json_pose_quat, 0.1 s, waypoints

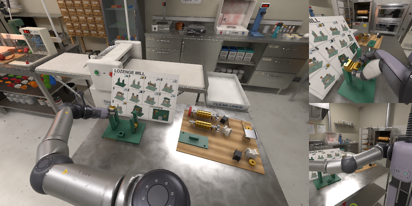R 409 -560 156, -2 -74 -67, -100 3 1, 22, tips 13 21 104, 19 56 106, 6 56 105, -9 36 47. Base. Head -78 40. Camera 69 -85 663, 16 -75 -64, -98 -21 0
{"arm": {"position": [0.409, -0.560, 0.156], "rotation": [0.293, 0.640, -0.654, 0.280], "gripper": 0.022, "thumb": [0.013, 0.021, 0.104], "index": [0.019, 0.056, 0.106], "middle": [0.006, 0.056, 0.105], "ring": [-0.009, 0.036, 0.047]}, "base": [0.000, 0.000, 0.000], "head": [-1.360, 0.699]}

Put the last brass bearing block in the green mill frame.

{"arm": {"position": [0.409, -0.560, 0.141], "rotation": [0.291, 0.641, -0.652, 0.282], "gripper": 0.007, "thumb": [0.015, 0.037, 0.100], "index": [0.018, 0.046, 0.102], "middle": [0.005, 0.049, 0.103]}}
